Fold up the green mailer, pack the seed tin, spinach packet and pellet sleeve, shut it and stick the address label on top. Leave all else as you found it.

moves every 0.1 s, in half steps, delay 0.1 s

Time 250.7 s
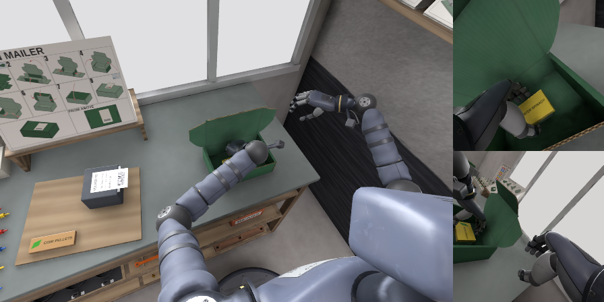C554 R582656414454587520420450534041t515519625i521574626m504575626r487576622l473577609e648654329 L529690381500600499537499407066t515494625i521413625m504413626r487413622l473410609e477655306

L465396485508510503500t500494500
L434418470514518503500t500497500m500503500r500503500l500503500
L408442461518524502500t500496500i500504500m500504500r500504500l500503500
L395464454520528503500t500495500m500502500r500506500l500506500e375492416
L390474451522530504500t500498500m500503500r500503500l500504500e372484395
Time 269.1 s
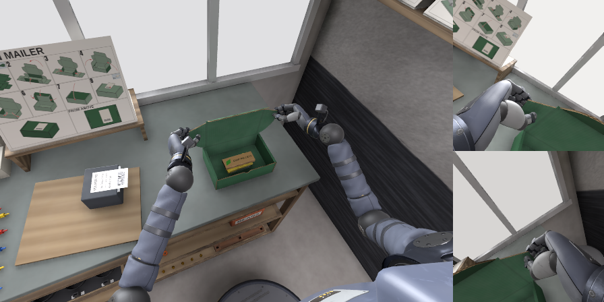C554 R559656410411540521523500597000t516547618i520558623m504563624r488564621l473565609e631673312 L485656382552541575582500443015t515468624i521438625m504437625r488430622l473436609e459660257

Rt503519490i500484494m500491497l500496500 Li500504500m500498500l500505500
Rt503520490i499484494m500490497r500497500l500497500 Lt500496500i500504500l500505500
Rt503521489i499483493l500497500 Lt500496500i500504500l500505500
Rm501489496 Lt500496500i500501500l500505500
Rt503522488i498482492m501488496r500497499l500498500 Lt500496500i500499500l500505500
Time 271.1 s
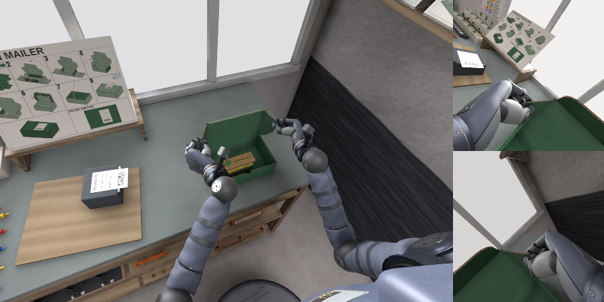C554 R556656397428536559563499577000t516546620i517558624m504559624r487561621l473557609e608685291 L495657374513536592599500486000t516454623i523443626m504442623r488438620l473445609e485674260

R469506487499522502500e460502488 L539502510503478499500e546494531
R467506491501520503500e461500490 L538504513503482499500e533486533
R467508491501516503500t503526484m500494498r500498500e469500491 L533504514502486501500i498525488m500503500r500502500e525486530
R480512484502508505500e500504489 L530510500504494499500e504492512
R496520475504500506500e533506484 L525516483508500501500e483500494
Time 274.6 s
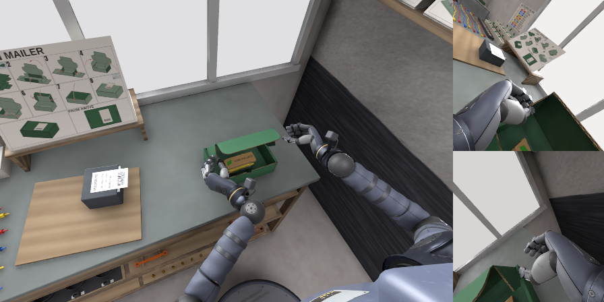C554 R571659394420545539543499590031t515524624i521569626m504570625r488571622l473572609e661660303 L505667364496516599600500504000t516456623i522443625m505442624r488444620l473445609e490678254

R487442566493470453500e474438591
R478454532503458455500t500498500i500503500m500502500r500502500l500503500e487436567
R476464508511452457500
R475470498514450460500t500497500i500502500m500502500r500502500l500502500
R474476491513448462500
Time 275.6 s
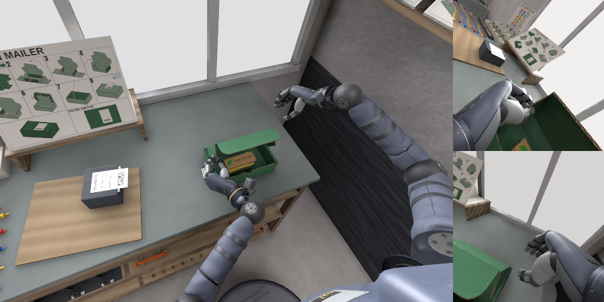C554 R560641400467595501447481582043t514518624i521575626m504576625r488576622l473578609e649631337 L505667364496516599600500504000t516456623i522443625m505442624r488444620l473445609e490678254

R452480468514456460500
R438486453512468460500
R426502438504504472500
R419516429499542485500
R416524426496560492500
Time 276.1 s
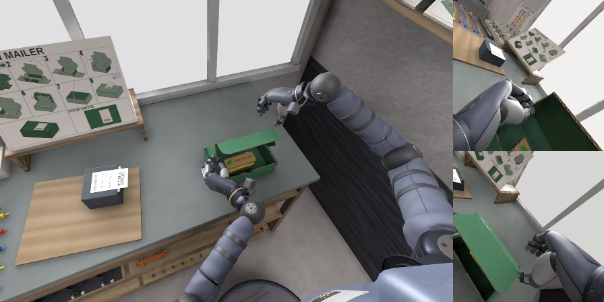C554 R546639387495600504432494573047t514516624i521578626m504578625r488578622l473580609e635628344 L505667364496516599600500504000t516456623i522443625m505442624r488444620l473445609e490678254

R422522432497560497500
R453514458498538499500
R486504486
R500502500
hold
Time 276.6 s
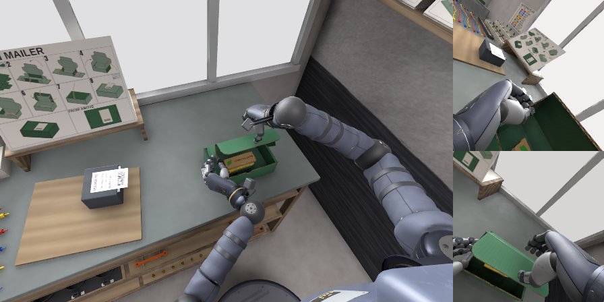C554 R533642375498600504461496592047t514516624i521578626m504578625r488578622l473580609e616630348 L505667364496516599600500504000t516456623i522443625m505442624r488444620l473445609e490678254

hold
hold
R499502502
hold
R499502502
R499502502
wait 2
R499514504500502500500 Lt503469482i498526487r500502499
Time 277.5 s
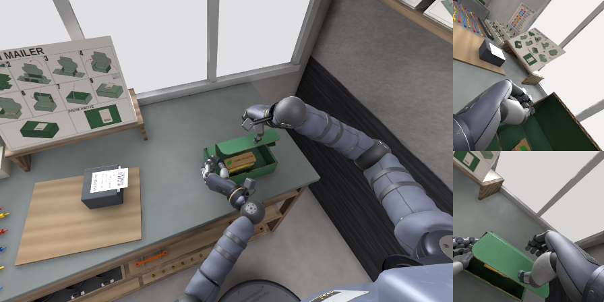C554 R533643375498600503461496592047t514516624i521578626m504578625r488578622l473580609e616630348 L505667364497516599600500504000t516456623i522444625m505442624r488444620l473445609e490678254

R496526505500504500500
R499530497
R503528491t501500500 Lt503475487i499520491m500502499
R503520492 Lt501491497i500507498m500501500r500501500
Lt501501500i501499500m500499500r500499500l500499500
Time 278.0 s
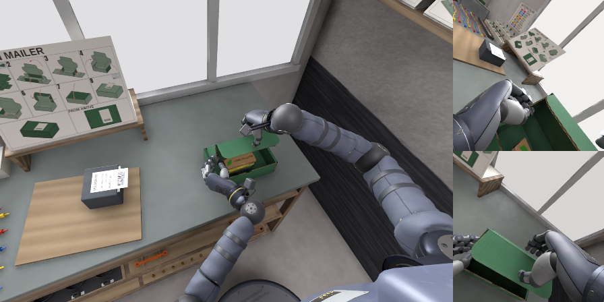C554 R533649374499600503462497593046t515517624i521578626m504578625r488578622l473580609e617634347 L505667364497516599600500503000t515456623i519444625m505442624r488445619l473445609e490678254

Lt501502500i502498500m500497500r500497500l500497500
Rt501499501 Lt500502500i501497500m500496500r500496500l500496500
Lt500503500i500496500m500495500r500495500l500495500
Lt499511500i500492500m500494501r500493501l500491500
Rt501500500 Lm500497501r500495502
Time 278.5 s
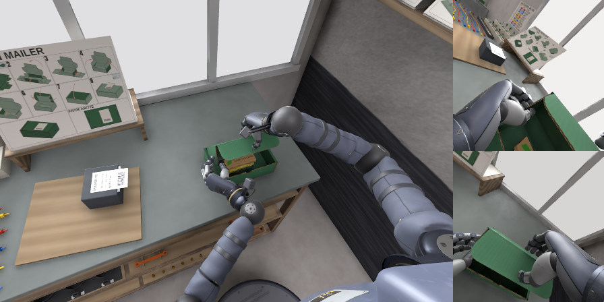C554 R533649374499600503462497593047t515516625i521578626m504578625r488578622l473580609e617634347 L505668365497517598600500503007t516460624i521439625m505437624r488440619l473440609e490678254

Lt500509500i500497500m500499501
Li500501500r500499501
L501500498t500504500i500499500m500499500r500497500l499497500
L506498483i500499500r500497500
L511498468t500503500i500498500m499497500r500497500l500497500
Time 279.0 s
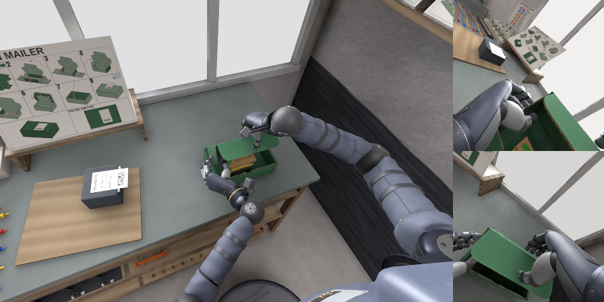C554 R533649374499600503462497593047t515516625i521578626m504578625r488578622l473580609e617634347 L506668365498518598600500502021t515471624i521435625m505435625r488435621l473433609e490678254

L512498460
L501496460498504499500t500505500i500495500m500495500r500495500l500495500
Rt501501500 L455492471487524502500t500506501i500495500m500495500r500495500l500495500e420492457
Rt501501500 L408486489475544506500i500495500e356462451
L393484513465550509500t500505500i500495500m500495500r500495500l500496500e344432474
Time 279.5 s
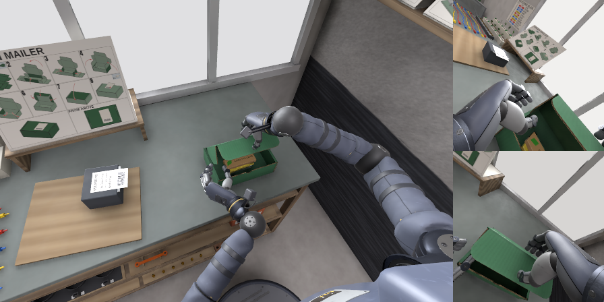C554 R533649374498600503462497593047t516516625i521578626m504578625r488578622l473580609e617634347 L504667355505522597600500495032t515477624i521430625m504429625r488429621l473427609e483680245

L400484537457546513500l500496500e363410509
L414486563451538519500t500503500e397400546
R504502501 L427490580453534526500t500504500i500497500m500497500r500497500l500496500e430400571
L450498569465538532500t500504500i500496500m500496500r500496500l500496500e454416558
Rt499500499 L476506551479546535500t500504500i500496500m500496500e468432537
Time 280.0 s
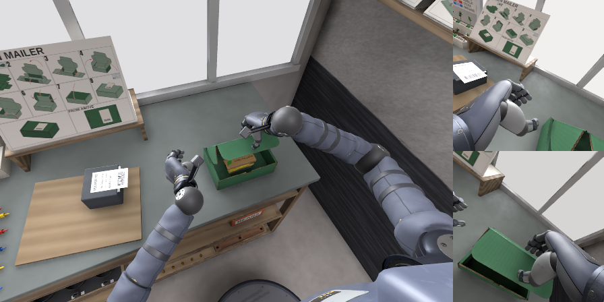C554 R533649374499600503462497593047t517516625i521578626m504578625r488578622l473580609e617634347 L479666368535564569587504452045t515483624i521424625m504423625r488423621l473420609e448653253

L494512536489552536500t500506500i500494500m500494500r500494500l500495500e475446523
Rt498501499 L503516529497554537500t500504500i500497500m500497500r500497500l500497500e479452518
L510518525501554534500t500508500i500492500m500492500r500492500l500495500
Rt498500500 L514518522501556534500t500503500i500497500m500497500r500497500
L517520519503556535500t500509500i500491500m500491500r500491500l500492498
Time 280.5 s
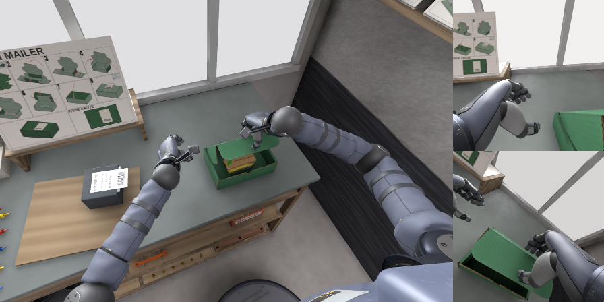C554 R533649374499600503462496593047t516516624i521578626m504578625r488578622l473580609e617634347 L479670376539581545548524416061t515491624i521415625m504415625r488415621l473413610e443638259

Rt498500501 L517518519504554531500t500503500i500497500m500497500r500497500l500497499
L516516516503548527500t500510500i500490500m500490500r500490500l500492497
L512512515504540525500l500494498e506444536
L512512513503536522500t501502500i500498500m500498500r500498500l500498499
L514512514502536524500t501507500i500494500m500494500r500494500l499495498
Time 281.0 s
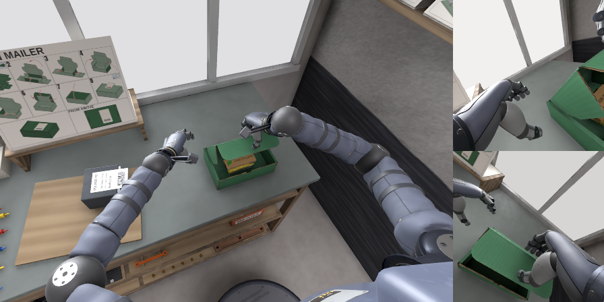C554 R533649374499600503463497593047t515516625i521578626m504578625r488578622l473580609e617634347 L482674380532589531498533406082t514502624i521404625m504405625r488404622l473403606e444624268

L518516515502540524500r500494500e534536525
L522520516502544524500t500505500i500495500r500495500l499494497e544544531
L533528520503550529500t500505499i500495499m500493500r500494500l500494497
L550536526505548529500t500505499i500495499m500494500r500494500l500494497
L576550531503534520500
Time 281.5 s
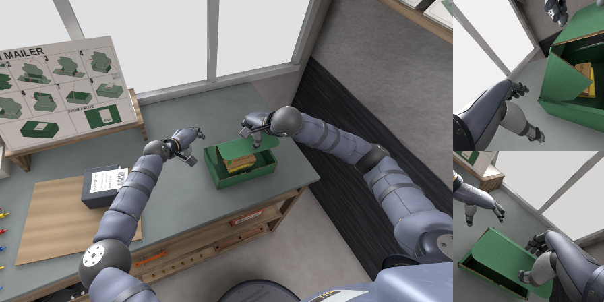C554 R533649374499600503462496593047t514516625i521578626m504578625r488578622l473580609e617634347 L489680385521595521453529417096t515509624i521397625m504397626r488397622l473400605e458632280

L580552531502518511500
L546530519502508507500
L511508504
hold
hold
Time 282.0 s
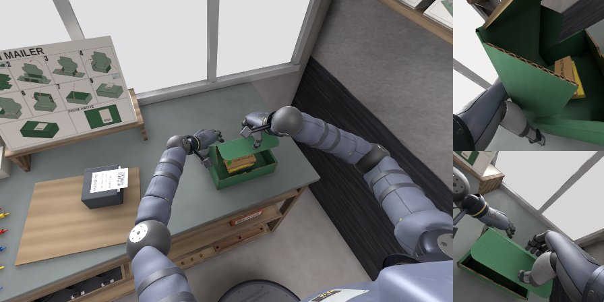C554 R533649374499600503463497593047t514516625i521578626m504578625r488578622l473580609e617634347 L501689390516597520440526424096t515512623i521394624m504394625r488393622l472396603e469635286

Rt501499500
hold
R500512500498502499500 L501500498
R499526497494502498500 L503500492
R499536496498500499500 L503500491
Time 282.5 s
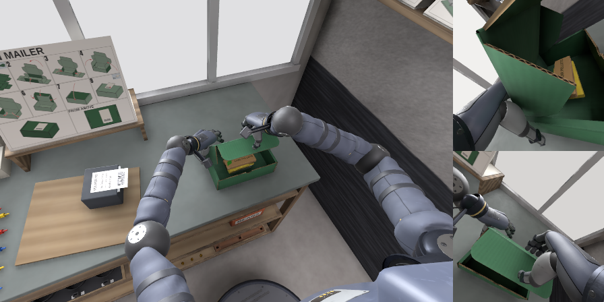C554 R533650374499600503463497593047t514516624i521578626m504578625r488578622l473580609e617634347 L501689389516597520440526424096t515512623i521394624m504394625r488393622l472396603e469635286

R501536498508500503500t502500500 L503500491
R501534498519500507500 L502500494500502500500
R501536496528500510500t502503499e533522484
R503536497532502511500i499498500r500496500l500496500
R501534498531500513500t501508500i499496500m500499500r500494500l500494500
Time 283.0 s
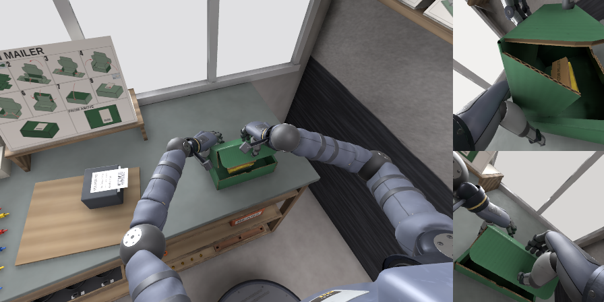C554 R533660374494598516464482592050t514513624i521578626m504578625r488578622l473580609e624641343 L502689388516597520440526424096t515512623i520394624m504394625r488393622l472396603e467635285

R500532500522500510500t501509500i500495499m500498500
R499530504i500497499
R499528502508500503500r500499500
R502528494513500505500 Li502501500
R506526489517500506500
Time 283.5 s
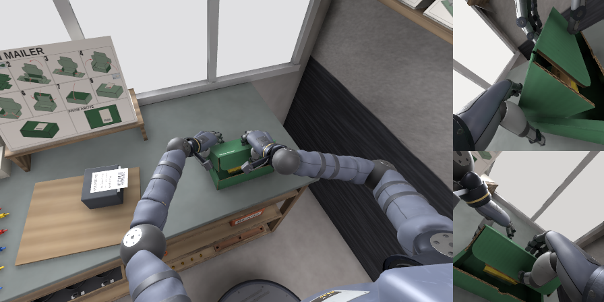C554 R533666374488595530465467588045t514515624i521574625m504576625r488573622l473574609e627645340 L502689388516597520440526424096t515512623i520394624m504394625r488393622l472396603e467635285

R506528489517500506500
R503528491511500504500
R503526492508500503500
R503526492
R503524492
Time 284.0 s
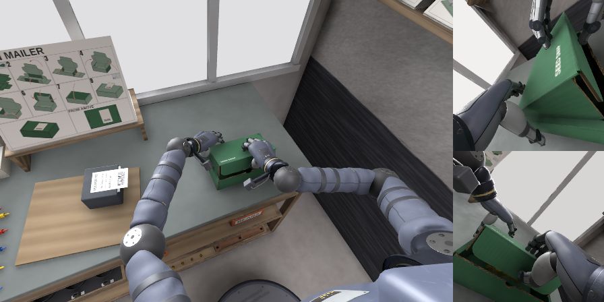C554 R534672371483589543467454582046t514515624i521575625m504577625r488573622l473574609e631650335 L502689388516597520440526424096t515512623i521395624m504394625r488393622l472396603e467635284

R501518496
R500512500
hold
Rt499507499 Li501502500
Li501503501
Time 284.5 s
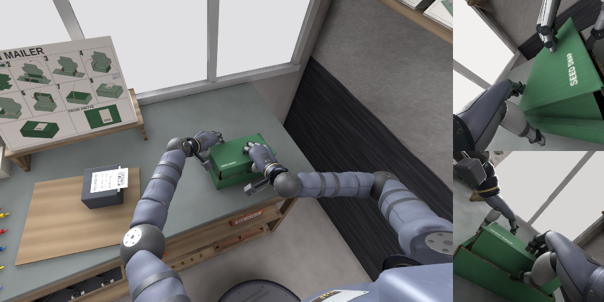C554 R534674370483589543467454582047t515515624i521575625m504578625r488573622l473574609e632651334 L502689388516597520440526424096t515512623i521395624m504394625r488393622l472396603e466635284

Li501505502
Li501507503
Li501506502
Li501506502
L499504497i501506501
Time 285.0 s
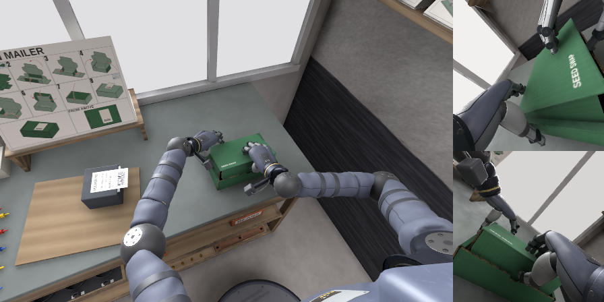C554 R534674370483589543467454582047t514514624i521575625m504578625r488573622l473574609e632651334 L502688388516596521440526424096t515512623i521399626m504394625r488393622l472396603e467635285

R501504503 Li502503500
Li502501500
hold
Li502498499
Li502497499
Li502496499
Li502496498
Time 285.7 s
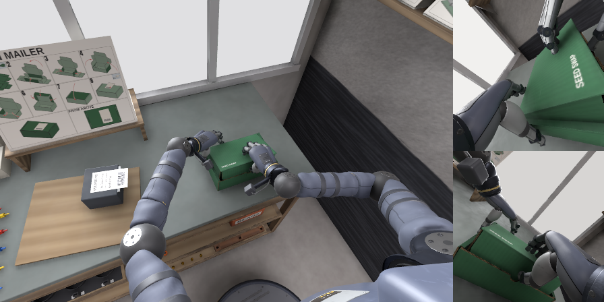C554 R535674370483589543467454582047t514514624i521575625m504578625r488573622l473574609e632651334 L502688388516596521440526424096t515512623i521399626m504394625r488393622l472396603e466635285

Li502496498
Li502496499
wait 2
Li502497499
hold
R496500499492500497500t500503500i500499500m500499500r500499500e495490509 L497500501500500500500i501498499
R491492490485498495500t500499500i500501500m500501500r500501500 L490496503500496500500
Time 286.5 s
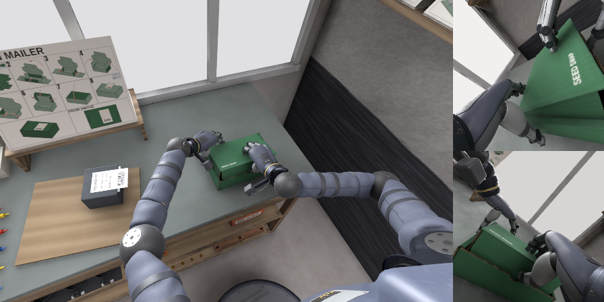C554 R535674369483589542467455583047t514514624i521575625m504578625r488574622l473574609e632651334 L502689388516597520440526424096t515512623i522393624m504394625r488393622l472396603e466635284

R491496484477496492500t500498500i500502500m500501500r500502500l500502500 L482474502
R496506482474498491500t500499500i500499500m500500499r500501500l500501500 L474444495i499499500e465466492
R502512484478498490500t500498500i501500500m500500499r500501500l500502500 L466438484
R505512487486500493500i500501500m500499500r500501500 L456454474
R503510491489500496500t500496500i500504500m500503501r500504500l500504500 L451466470
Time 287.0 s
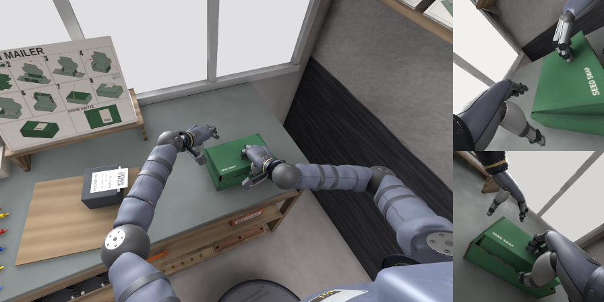C554 R534675365490597523463475589052t513513624i521579625m504581625r488575622l473576609e628649337 L494677385515597521441526423096t515512623i521394624m504394625r488393622l472396603e457629280

R503510492489500496500t500499500i499501500m500501501r500502500l500502500 L449468469
R505514493489500496500t501495500i500506500m501505500r500510500l500511500 L463476478
R505518491487500495500t501497500 L484490490
R505522493489500496500
R501522496t501502500i500499500m500501499r500499500l500501500
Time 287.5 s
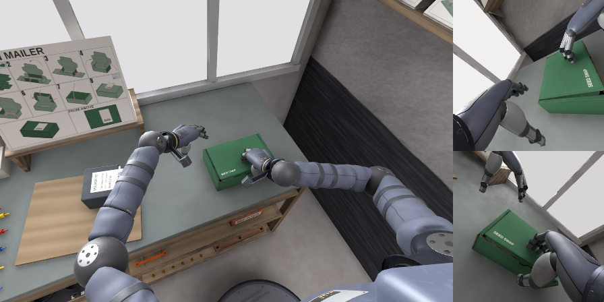C554 R535679362494599513462486591064t514508624i521585625m504589625r488586622l473588609e628649337 L486672380516597521441526423096t515512623i521394624m504394625r488393622l472396603e451627275

R500502500m500495500r500498500l500498500
R499470504t501503500i500497500m500495500r500497500l500497500
R498448506t500504500i500497500m500495500r500497500l500496500e490474518
R496442505t500503500m500495500
R499456504t500501500m499500500
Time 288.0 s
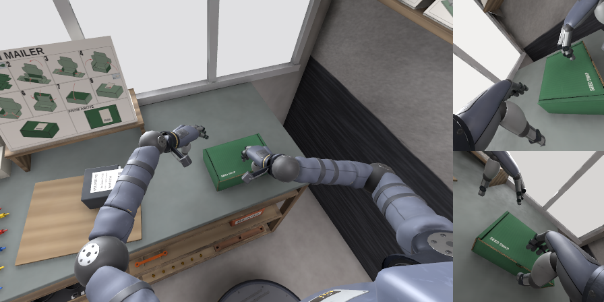C554 R535672363494599513462486591055t515512624i521581625m504584625r488582622l473584609e626646340 L486672380516597521441526423096t515512623i521394624m504394625r488393622l472396603e451627275

Rt501508499i500496500m500498500
R500496500t501500500i500500501m499500500
R500500500t500506500i500496500m500497500
Rt499497500i500501500
hold
Rt500496500
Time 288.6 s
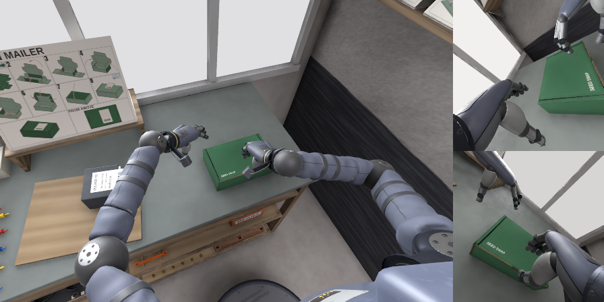C554 R535669363494599513462486591050t515515624i521579625m504581625r488581622l473583609e626645340 L486672380516597521441526423096t515512623i521394624m504394625r488393622l472396603e451627275

R503498499
L498500499
hold
hold
hold
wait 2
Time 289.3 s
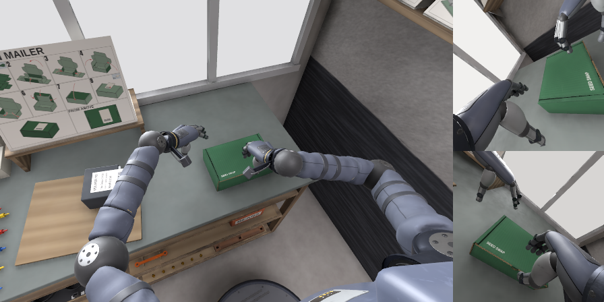C554 R535669363494599513462486591052t515513624i521580625m504581625r488581622l473583609e626645340 L486672380516597521441526423096t515512623i521394624m504394625r488393622l472396603e451627275

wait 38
Li499500500m500501500
Li498500500m500515500r500508501l500501501
Li496500500m501544487r500538496l501520507
Li495501500m502557463r502563471l505551498
Lm502542454r502554450l507562472
Lm502519467r502527451l505542453
Li499500500r501505472l502515461
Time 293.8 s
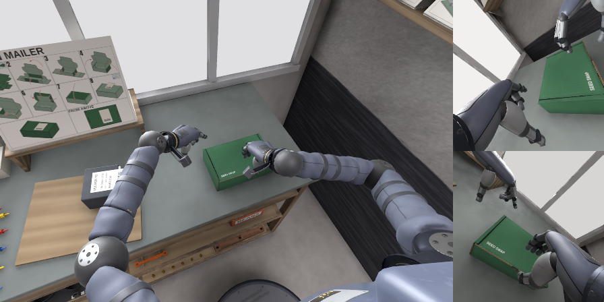C554 R535669363494599513462486591052t515513624i521580625m504581625r488581622l473583609e626645340 L486672380516597521441526423073t515512623i516395624m506454585r490459584l478457590e451627275

Lm500502493l500501483
Ll501500497
R501498504501498498500t500503500i500499500r500497500l499498500 L494496494504492501500t500491501i500508501r500500498l501499497
R504494514497494497500t500510500i500495500m500498500 L484490479509476505500i500510501r500500499
R504492518495490496500t500504500i500498500m500499500l500498500 L477486469513468507500t500492501i500508501e445464447
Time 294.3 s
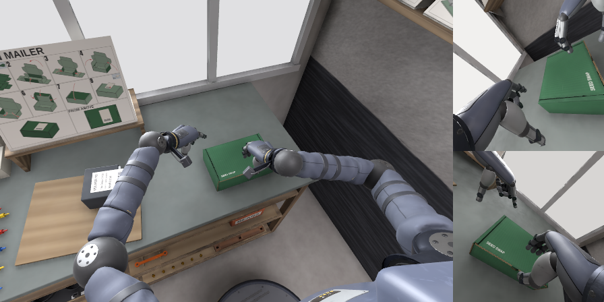C554 R535669364495599513461486591052t515514624i521580625m504581625r488581622l473583609e626644340 L485672380515596522443527422069t515510623i515397624m506457575r490460567l479462562e449627274

R506492519497490497500t501510499i500494500m500496500r500497500l500497500 L478484467515466505500t500493501i500507501m500500499r500500499l500500499
R507492517497490497500t500502500i500499500m500499500 L482486468516468503500t500478501i500521501m500500497r500500498l500500497
R506494519495490496500t500509499i500495500m500497500 L487486470514470503500t500492500i500509500m500500499r500499500l500500499
R504494518495492496500t499495500i500501500 L485488471514470503500t500496500i500504500e486546457
R505492521496490499500t500497500i501500500m500500501r500498500l500497500 L478486471515464505500t500505499i500500499m500500502r500500501l500500501e497576454
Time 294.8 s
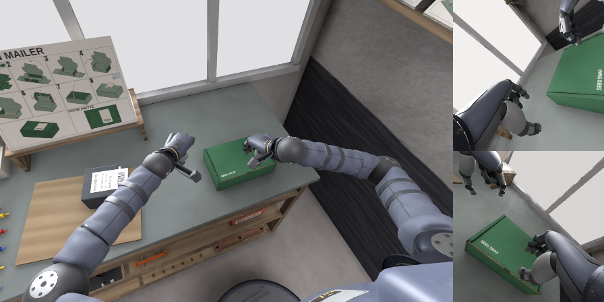C554 R537667368498600508452492587038t515523624i521574625m504578625r488576622l472579609e629641341 L480668371501593537467535412036t515489625i515419626m506457573r490460565l479461558e438622260

R508488526495486496500t500495501m500497500 L468486465519454507500t500494499i500503499e509594450
R508488531494484494500t500501501i500497500m500495500r500496500l500496500 L461484461525446509500t500491499i500510499e518590455
R510488533492484493500t500505500m500498500 L456486461526440511500t500489500i500510500e522574468
R510488533491484495500t500501500i499500500m500499500r500498500l500499500 L453490464526438511500t500489500i500509500
R509488535493484495500t500505499i500498500m500498500r500497500l500497500 L452496468526440511500i500504500
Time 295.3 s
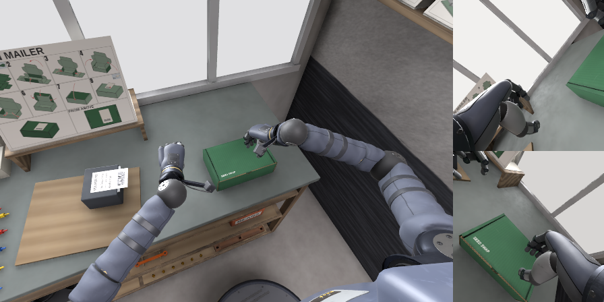C554 R539664377503600501440501580035t515523624i521572625m504573625r488572622l472575609e630635344 L468663361471582550508554416027t515483624i515426625m506457575r490460566l478461559e442646248

R509488535494482494500t501514497i500493499m500495499r500495500l500495500 L451500470526440511500t500498500i500503500
R510488533492482493500t500503500i500496500m500495500 L452502473526438509500i499500500
R510488533491484495500t500501501i500496500m500495500r500495500l500495500 L451506476526438509500t500493499i501509499m500500498r500500499l501500499e544538524
R509488535493484495500i500498501m500496501l500497500 L449510478524438511500t499500500i500501500m500499500r500500501l501500500e542528530
R509488535494482494500t500507498i500496499m500498499r500496500l500496500 L449512478524438511500t500490498i501509498m500500499r500500499l500500499e545526535
